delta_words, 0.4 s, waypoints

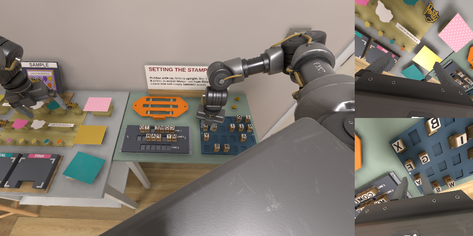R 139 647 398, 0 100 0, 96 0 -28, 33. L -517 511 388, 0 100 0, 92 0 39, 110. Base. Head -28 55. Camera 716, 0 82 57, 100 0 0

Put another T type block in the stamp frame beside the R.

R right 114 down 3 away 13 cw 48 L right 0 B500500500
